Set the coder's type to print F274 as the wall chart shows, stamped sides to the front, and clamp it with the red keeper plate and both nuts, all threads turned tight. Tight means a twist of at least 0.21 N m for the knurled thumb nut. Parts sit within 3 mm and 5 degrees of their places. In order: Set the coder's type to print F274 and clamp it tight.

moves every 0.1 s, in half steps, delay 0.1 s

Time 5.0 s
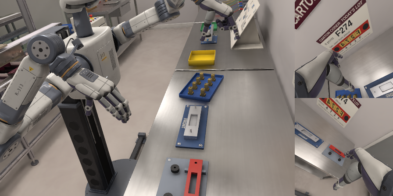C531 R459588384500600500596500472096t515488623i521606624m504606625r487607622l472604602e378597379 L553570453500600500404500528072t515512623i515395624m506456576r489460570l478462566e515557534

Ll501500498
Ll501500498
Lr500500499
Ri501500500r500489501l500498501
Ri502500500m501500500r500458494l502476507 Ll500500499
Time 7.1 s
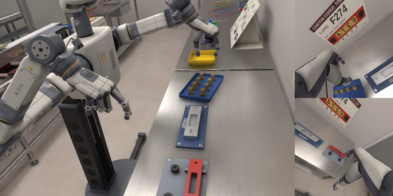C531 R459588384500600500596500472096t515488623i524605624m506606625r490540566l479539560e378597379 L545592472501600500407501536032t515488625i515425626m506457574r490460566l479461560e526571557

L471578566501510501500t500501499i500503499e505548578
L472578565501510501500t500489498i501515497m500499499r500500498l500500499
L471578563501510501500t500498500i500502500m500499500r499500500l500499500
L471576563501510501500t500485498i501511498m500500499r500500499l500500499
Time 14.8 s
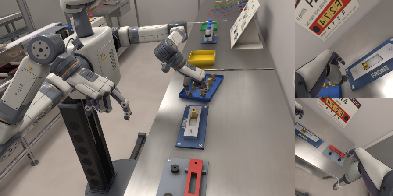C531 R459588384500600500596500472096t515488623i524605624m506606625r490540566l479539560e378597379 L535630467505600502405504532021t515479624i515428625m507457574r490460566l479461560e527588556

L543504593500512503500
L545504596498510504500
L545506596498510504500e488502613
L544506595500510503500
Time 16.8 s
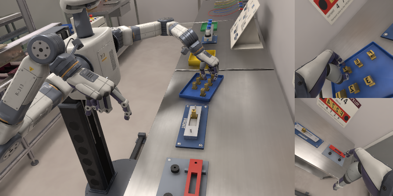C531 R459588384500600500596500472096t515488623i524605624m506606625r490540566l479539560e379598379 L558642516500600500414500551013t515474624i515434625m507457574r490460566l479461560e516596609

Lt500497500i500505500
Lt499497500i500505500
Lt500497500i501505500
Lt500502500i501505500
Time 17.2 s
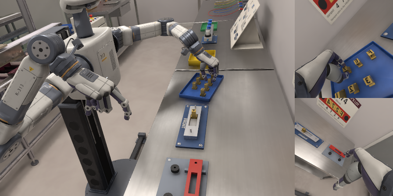C531 R459588384500600500596500472096t515488623i524605624m506606625r490540566l479539560e379598379 L558642516500600500414500551008t515470624i515439625m507457574r490460566l479461560e515596609

Lt500501500i500501500
Lt500496499i500505498m499500499r500500499l500500499
Lt501490498i501509497m500500497r500500497l500500498
Lt501486497i502512496l501500497
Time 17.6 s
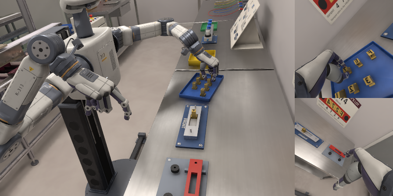C531 R459588384500600500596500472096t515488623i524605624m506606625r490540566l479539560e379598379 L558642516500600500414500551006t515470624i516442625m506457574r490460566l479461559e516596609

Lm500500497r500500497
Li502511496m500500497r500500497l501500497
Lm500500497r500500497
Lm500500497r500500497l500500498
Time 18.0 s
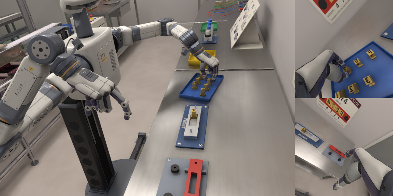C531 R459588384500600500596500472096t515488623i524605624m506606625r490540566l479539560e379598379 L558642516500600500414500551004t515469624i516443625m506457570r490460562l480461556e515596609

L500496500m500500497r500500497l500500498
L500478500
L499458499m500500497r500499498l500499498
L499436496
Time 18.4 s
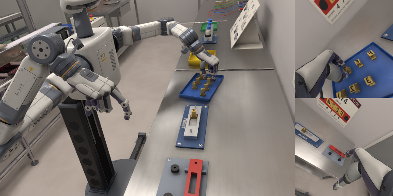C531 R459588384500600500596500472096t515488623i524605624m506606625r490540566l479539560e379598379 L558639516500600500414500551004t515469624i516443625m507456567r491460559l479461553e516595609

L494424487m500500497r499499498
L483440459500496500500e522468462
L470468430500492500500m500499498r499499499l500499499e532474437
L463488413501492501500
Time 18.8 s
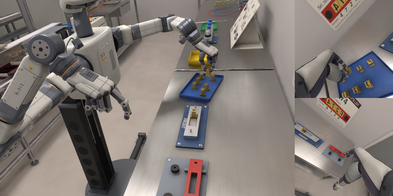C531 R459588384500600500596500472096t515488623i524605624m506606625r490540566l479539560e379597379 L555626510500600500413500549004t515468624i516443625m507456564r490459557l479460552e518589605

L460496407501492501500
L457500404500490500500t502488496r500498499l500499499
L457500404500490500500
L457500404501490499500e519488392
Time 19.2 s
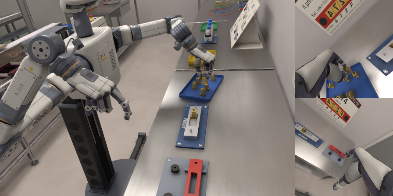C531 R459588384500600500596500472096t515488623i524605624m506606625r490540566l479539560e379597379 L545626487499600500409499542004t515468624i516442625m507455563r490457556l478458551e526587581

L459500406501490499500e512486396
L457500407499492499500e503490393
L457500407499492499500e497494398
L457500407500492500500e491494396
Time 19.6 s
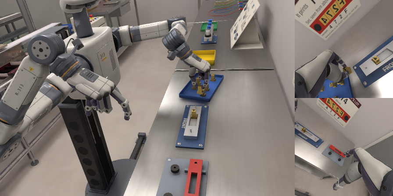C531 R459588384500600500596500472096t515488623i524605624m506606625r490540566l479539560e379597379 L537626470500600501407500537004t515468624i516442625m507455563r490457556l478458551e528585564

L459498406500490500500e483494397
L459500408500490500500e475494394
L461502414499492499500e472488405
L470518433499494499500e474490429
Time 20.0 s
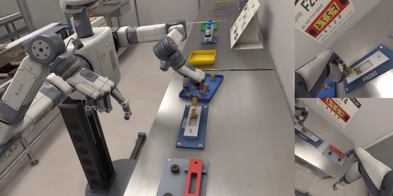C531 R459588384500600500596500472096t515488623i524605624m506606625r490540566l479539560e379597379 L528626450500600501405499530004t515468624i516442625m507455563r490457556l478458551e524584541

L480532456
L491542481500498500500
L499538496
L500524500
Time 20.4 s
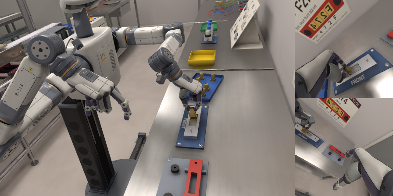C531 R459588384500600500596500472096t515488623i524605624m506606625r490540566l479539560e379597379 L525633442500600501404500527004t515468624i516442625m507455563r490457556l478458551e520585530

hold
hold
hold
L504502504500498500500
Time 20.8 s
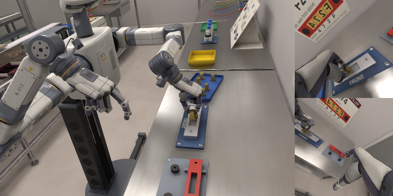C531 R459588384500600500596500472096t515488623i524605624m506606625r490540566l479539560e379597379 L525635442500600501404500528004t515468624i516442625m507455563r490457556l478458551e520587530

L506506510500496497500
L505510509502496496500
L503512503
L501514501
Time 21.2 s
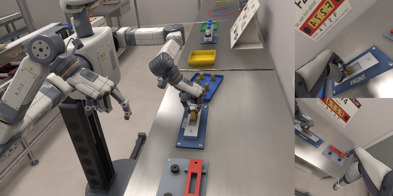C531 R459588384500600500596500472096t515488623i524605624m506606625r490540566l479539560e379597379 L526637443502600501403502525004t515468624i516442625m507455563r490457556l478458551e520587530

L500514500
L500510500
hold
hold
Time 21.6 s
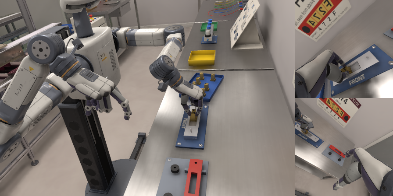C531 R459588384500600500596500472096t515488623i524605624m506606625r490540566l479539560e379597379 L526639443502600501403502525004t515468624i516442625m507455563r490457556l478458551e521589530

hold
Lt501491498i501509497
Lt500497499i500503499
Lt500501500i500499500
Lt500503500i500497500
Lt500505500i500495500
Lt500512500i499486500m500501505r500502504l500501504
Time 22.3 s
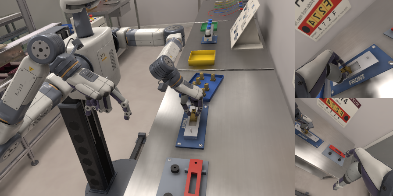C531 R459588384500600500596500472096t515488623i524605624m506606625r490540566l479539560e379597379 L526639443502600502403502525008t515471624i516440625m507455563r490457556l478458551e520589530

Lt500508500i499488500m500501504r500501503l500501503
Lt500504500m500501508r500502507l501502506
Li500498500m500500506r500501504l500500503
Lm500500506r500500504l500499503
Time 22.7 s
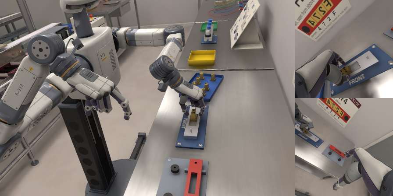C531 R459588384500600500596500472096t515488623i524605624m506606625r490540566l479539560e379597379 L526639443502600501403502525022t515479624i515428625m507457569r490459561l478460555e521589530

Lr500500502l500500502
Lr500500502
L500496500r500500502
L500476500r500500502l501500501
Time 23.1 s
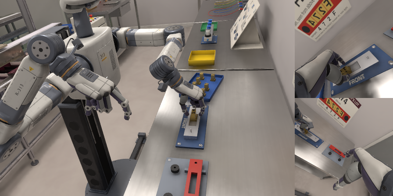C531 R459588384500600500596500472096t515488623i524605624m506606625r490540566l479539560e379597379 L526639443502600501403502525021t515479624i515428625m507457574r490459564l478460558e520589530

L502458506r500501501l501500501
L508454533500502500500r500501501
L516464566500506500500l500501501e524478567
L522480591499508501500e530482597
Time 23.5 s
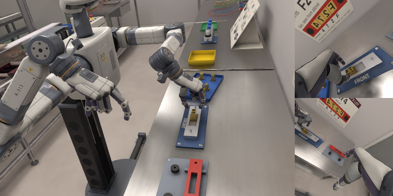C531 R459588384500600500596500472096t515488623i524605624m506606625r490540566l479539560e379597379 L527631448502600501404502527021t515479624i515428625m507457574r490460566l479460559e522585533

L526496605499510501500
L526506611501510501500
L526506608501510501500
L525504606501512501500
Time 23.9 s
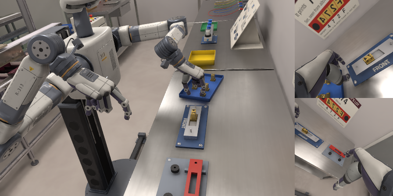C531 R459588384500600500596500472096t515488623i524605624m506606625r490540566l479539560e378597379 L532630470502600501406502533021t515479624i515428625m507457574r490460566l478461560e527584556

L526504608501512501500e493504627
L526504608500510503500e481498624
L526504608500510503500
L526504608501510501500
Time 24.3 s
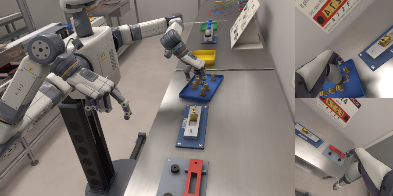C531 R459588384500600500596500472096t515488623i524605624m506606625r490540566l479539560e378597379 L538631493501600500409501541021t515479624i515428625m507457574r490460566l478461560e526585583

L526506608501510501500
L525508606499512501500
L523510598499512501500
L516518569e454502568
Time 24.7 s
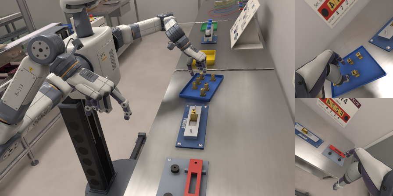C531 R459588384500600500596500472096t515488623i524605624m506606625r490540566l479539560e378597379 L544633518500600500413500550021t515479624i515428625m507457574r490460566l478461560e513589614

L510526539e474502537
L505518514e489504515
L501508504
hold
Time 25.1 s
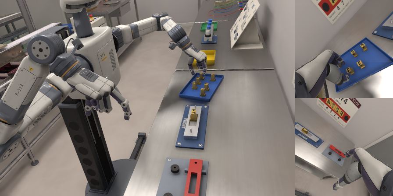C531 R459588384500600500596500472096t515488623i524605624m506606625r490540566l479539560e378597379 L545636523500600500414500550021t515479624i515428625m507457574r490460566l478461560e509589619

hold
L499512499500502500500t500496500i500504500
L499526499
L499530499i500504500
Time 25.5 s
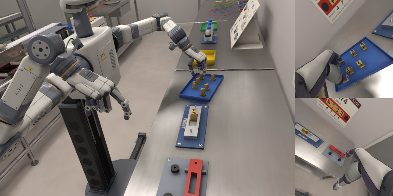C531 R459588384500600500596500472096t515488623i524605624m506606625r490540566l479539560e379597379 L545638524500600500414500551019t515477624i515429625m507457574r490460566l478461560e509590619

L499526499t500497500i500505500
L499514499t500497500
Li500505500m499500501
Lt500497500i500505500
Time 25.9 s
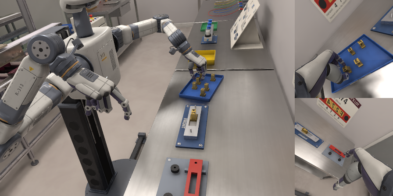C531 R459588384500600500596500472096t515488623i524605624m506606625r490540566l479539560e379597379 L545642523500600500414500551012t515473624i515434625m507457574r490460566l478461560e509592619

Lt500497500i500505500
Lt499497500i500505500
Lt500497500i501505500
Lt500497500i501506500
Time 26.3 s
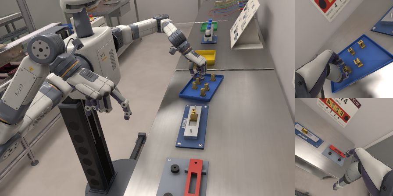C531 R459588384500600500596500472096t515488623i524605624m506606625r490540566l479539560e379597379 L545642523500600500414500551007t515470624i515440626m506457574r490460566l478461560e509592618

Lt500501500i500501499
Lt500496499i500505498m500500499r500500499l500500499
Lt501490497i501509496m501500497r500500497l501500497
Lt501486496i502512496
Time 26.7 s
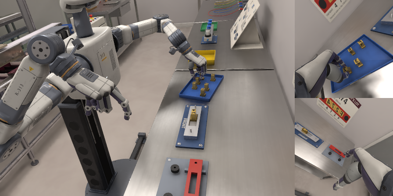C531 R459588384500600500596500472096t515488623i524605624m506606625r490540566l479539560e379597379 L545642523500600500414500551006t515470624i516442625m506456574r490460566l478461559e509592618

Lm500500497r500500497l501499497
Lm500500497r500500497l501499497
Lm500500497
L500496500m500500497r500500497l500500498
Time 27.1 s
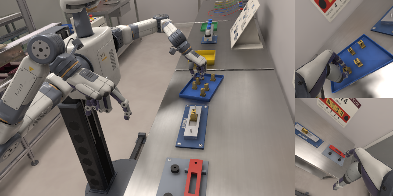C531 R459588384500600500596500472096t515488623i524605624m506606625r490540566l479539560e379597379 L545642523500600500414500551004t515469624i516443625m506456570r490460562l479460555e509592618

L500478500m500500497r500500497l500500498
L499454499
L499432493t502488497m500500497r500499497l500499498
L496422480
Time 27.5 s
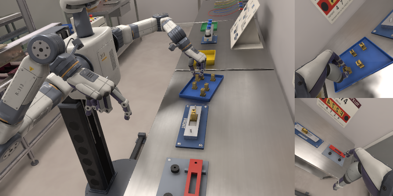C531 R459588384500600500596500472096t515488623i524605624m506606625r490540566l479539560e379597379 L545634523500600500414500551004t515468624i516442625m507456567r490460558l479460553e510589618

L488442447500496500500m500500497
L479472417500492500500e551474419
L476492398501490501500m500499498r500499499l500499499
L477498392503490500500
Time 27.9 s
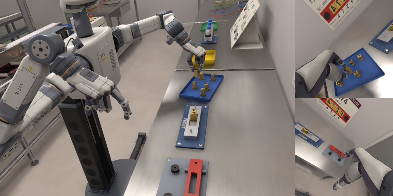C531 R459588384500600500596500472096t515488623i524605624m506606625r490540566l479539560e379597379 L541626508500600500412500547004t515468624i516442625m507456564r490459557l478459552e519584603

L472500391501490499500
L471500392499492499500r499498499
L474500395499492499500e524488385
L475500394500492500500e514486378
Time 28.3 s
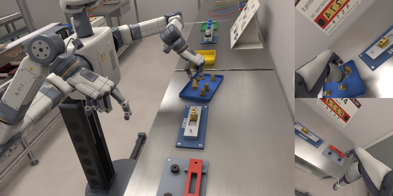C531 R459588384500600500596500472096t515488623i524605624m506606625r490540566l479539560e379597379 L536626487500600500409500542005t515468624i516442625m507455563r490458556l478458551e526583583

L474500392500490500500e506488380
L472500394500490500500
L472498394499492499500
L474498395499492499500
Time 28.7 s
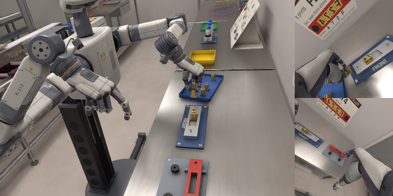C531 R459588384500600500596500472096t515488623i524605624m506606625r490540566l479539560e379597379 L530626461500600501406500534005t515468624i516442625m507455563r490457556l478458551e526581551

L474500395500492500500
L475502399500492500500e465496395
L481516421499494499500e469504420
L488532447499496499500e478514448
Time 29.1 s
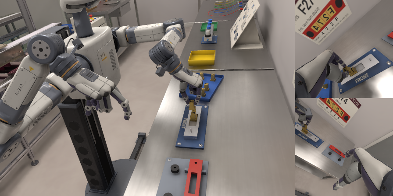C531 R459588384500600500596500472096t515488623i524605624m506606625r490540566l479539560e379597379 L525626442500600501404499529005t515468624i516442625m507455563r490457556l478458551e521581533

L494544476e489524472
L499542493e498524491
L501524501e501510501
hold
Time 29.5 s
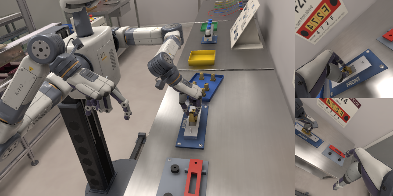C531 R459588384500600500596500472096t515488623i524605624m506606625r490540566l479539560e378597379 L524635437500600501404500528005t515468624i516442625m507455563r490457556l478458551e518585526

hold
L500498500
L501500501500498500500
L505502506500496497500
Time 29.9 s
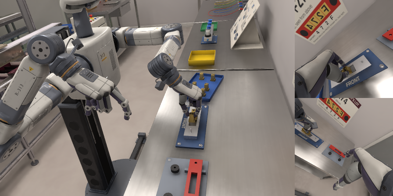C531 R459588384500600500596500472096t515488623i524605624m506606625r490540566l479539560e379597379 L524635438500600501404500528005t515468624i516442625m507455563r490457556l478458551e518585526

L507504507500494497500
L505508506
L503512503
L501514501
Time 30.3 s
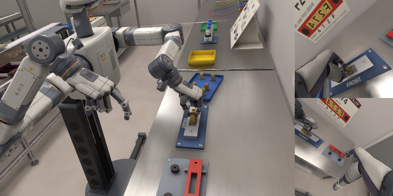C531 R459588384500600500596500472096t515488623i524605624m506606625r490540566l479539560e379597379 L525637439501600501403501525005t515468624i516442625m507455563r490457556l478458551e518586526

L500514500
L500510500
hold
hold
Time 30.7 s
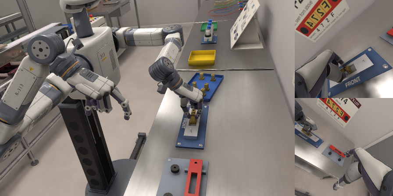C531 R459588384500600500596500472096t515488623i524605624m506606625r490540566l479539560e379597379 L525639439501600501403501525006t515469624i516442626m507455563r490457556l478458551e519587526

hold
Lt501494498i501506498
Lt501500500i500500501
Lt500502500i500498500
Lt500504500i499496500
Lt500510500i499488499m500500502r500501502l500501501
Lt500511500i499486499m500500504r501503503l501503503
Lt500506500i500490500m500501507r500502506l500501504
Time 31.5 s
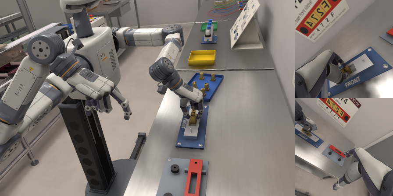C531 R459588384500600500596500472096t515488623i524605624m506606625r490540566l479539560e379597379 L525639439501600501403501525019t515477624i515431625m507455565r490458557l478459552e519587526

Li500496500m500500506r500501504l500501503
Lm500500506r500500503l500499504
Lm500501504r500500502l501501504
Lr500500502l501501504
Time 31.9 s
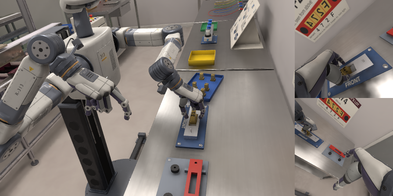C531 R459588384500600500596500472096t515488623i524605624m506606625r490540566l479539560e379597379 L525639439501600501403501525023t515479624i515427625m507456572r490460562l478460556e519587526

Lr500500502
L500488500m499500501r500500502
L500466500r500500502
L505454517500502500500r500500502
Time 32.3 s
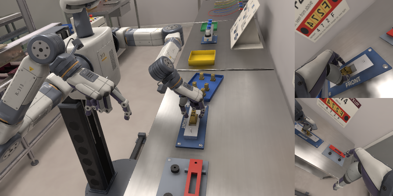C531 R459588384500600500596500472096t515488623i524605624m506606625r490540566l479539560e379597379 L525636439501600501403501525022t515479624i515427625m506457574r490460565l479461559e519585526

L516458548500506500500
L528472577500510500500e533482586
L537492596501514501500e535490605
L541504603501514501500e530500615
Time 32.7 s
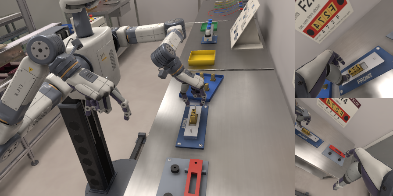C531 R459588384500600500596500472096t515488623i524605624m506606625r490540566l479539560e378597379 L529630450502600501405501530022t515479624i515427625m506457574r490460566l479461559e523582536

L539506604500514503500e523508622
L538506603499516501500e513506623
L538506603500516500500
L537508601501514501500
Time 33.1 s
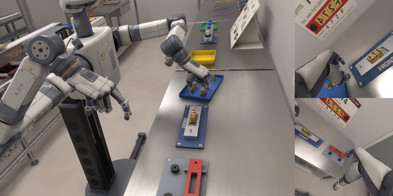C531 R459588384500600500596500472096t515488623i524605624m506606625r490540566l479539560e378597379 L537631472501600500409501541022t515479624i515427625m506457574r490460566l479461559e528583562

L537510598500516503500
L531516580500514503500
L520524552
L508524525
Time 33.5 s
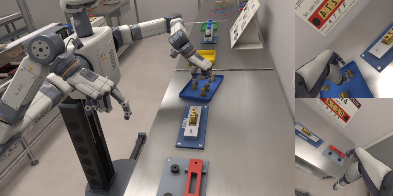C531 R459588384500600500596500472096t515488623i524605624m506606625r490540566l479539560e378597379 L544634492500600500413500550022t515479624i515427625m506457574r490460566l479461559e525586586

hold
L501504501
L500500500
hold
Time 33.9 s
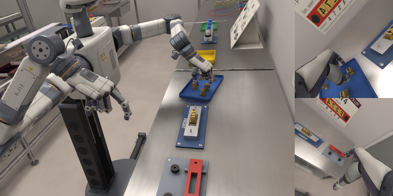C531 R459588384500600500596500472096t515488623i524605624m506606625r490540566l479539560e378597379 L545636493500600500413500550022t515479624i515427625m506457574r490460566l479461559e524588590

L500506500t500496500i500504500
L499520499e501504501
L499528499t500496500i500504500e501506499
L497528500500502500500t500497500i500504500
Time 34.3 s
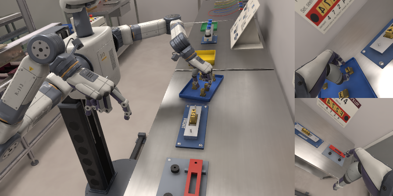C531 R459588384500600500596500472096t515488623i524605624m506606625r490540566l479539560e378597379 L545639493500600500413500550018t515476624i515430625m506457574r490460566l479461559e524589590

L497522500t500497500i500504500
Lt500497500i500504500
Lt500497500i500504500
Lt500497500i500504500
